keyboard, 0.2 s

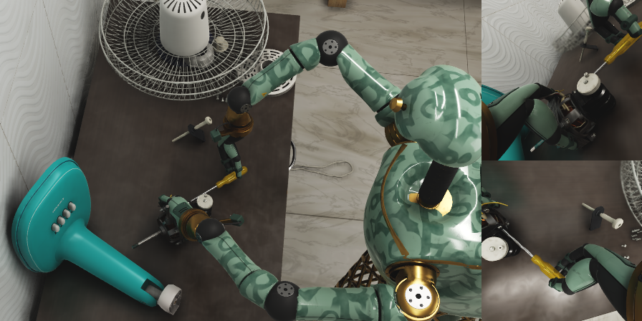R 35 1566 880, 28 70 -65, -44 70 56, 10, tips 14 26 105, 19 49 105, 4 49 105. L -88 1567 762, -12 99 12, 61 17 -78, 71, tips 3 1 103, 19 -84 106, 4 -81 105. Camera 1615, 3 86 50, 100 -3 0

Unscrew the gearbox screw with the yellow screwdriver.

R> f1 k9 l6 x10 L> x15
